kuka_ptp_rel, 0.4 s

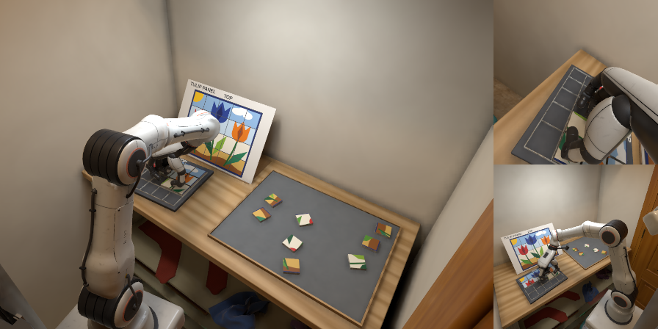R joints -2 14 102 14 87 -122, 514 158 41, -17 1 -99, 7 100 0, 27, tips 23 33 154, 23 100 156, 9 62 105, -14 57 94, -30 55 84. Torso joints 357. Base. Camera -213 -435 858, 73 28 -62, 39 -92 4

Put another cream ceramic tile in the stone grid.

PTP_REL {A1 -0.28, A2 -2.79, A3 3.76, A4 0.71, A5 -1.15, A6 -0.01}
GRIP(27.4)
